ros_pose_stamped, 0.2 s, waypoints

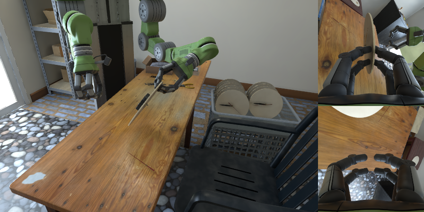R 499 -220 142, 42 -3 -91, 81 -45 38, 13, tips 19 -15 131, 18 14 131, -18 15 131, -18 -14 131. L 545 18 167, 14 -89 -43, -63 -42 66, 0, tips 18 9 144, 18 -5 142, -18 -6 144, -18 7 146. Camera 1157 -289 489, -77 39 -51, 44 90 2
right_pose: {position: {x: 0.4986, y: -0.2200, z: 0.1420}, orientation: {x: 0.832, y: 0.512, z: 0.175, w: 0.123}}
right_gripper: {position: 0.0128}
right_thumb: {thumb_x: 0.0186, thumb_y: -0.0145, thumb_z: 0.1311}
right_index: {index_x: 0.0184, index_y: 0.0143, index_z: 0.1305}
right_middle: {middle_x: -0.0184, middle_y: 0.0146, middle_z: 0.1307}
right_ring: {ring_x: -0.0184, ring_y: -0.0142, ring_z: 0.1306}
left_pose: {position: {x: 0.5448, y: 0.0184, z: 0.1668}, orientation: {x: 0.808, y: -0.250, z: 0.235, w: 0.480}}
left_gripper: {position: 0.0000}
left_thumb: {thumb_x: 0.0185, thumb_y: 0.0088, thumb_z: 0.1445}
left_index: {index_x: 0.0184, index_y: -0.0048, index_z: 0.1417}
left_middle: {middle_x: -0.0184, middle_y: -0.0063, middle_z: 0.1437}
left_ring: {ring_x: -0.0184, ring_y: 0.0065, ring_z: 0.1460}

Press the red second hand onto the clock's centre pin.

right_pose: {position: {x: 0.4984, y: -0.2199, z: 0.1417}, orientation: {x: 0.832, y: 0.512, z: 0.174, w: 0.123}}
right_gripper: {position: 0.0130}
right_thumb: {thumb_x: 0.0185, thumb_y: -0.0146, thumb_z: 0.1311}
right_index: {index_x: 0.0184, index_y: 0.0145, index_z: 0.1310}
right_middle: {middle_x: -0.0184, middle_y: 0.0148, middle_z: 0.1312}
right_ring: {ring_x: -0.0184, ring_y: -0.0146, ring_z: 0.1310}
left_pose: {position: {x: 0.5199, y: 0.0426, z: 0.1805}, orientation: {x: 0.703, y: -0.469, z: 0.350, w: 0.404}}
left_thumb: {thumb_x: 0.0185, thumb_y: -0.0114, thumb_z: 0.1332}
left_index: {index_x: 0.0184, index_y: 0.0272, index_z: 0.1167}
left_middle: {middle_x: -0.0184, middle_y: 0.0357, middle_z: 0.1057}
left_ring: {ring_x: -0.0184, ring_y: -0.0358, ring_z: 0.1136}
